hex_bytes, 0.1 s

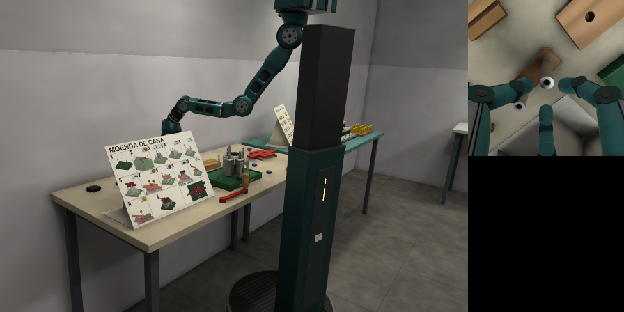R -277 438 1603, 0 100 0, 93 0 -38, 36, tips 0 -26 152, 22 13 153, -22 13 153. Base. Camera 576, 1 27 96, 100 -4 0

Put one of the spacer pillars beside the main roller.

8087FF89880180181CC0E800800800800800800800800800800800800
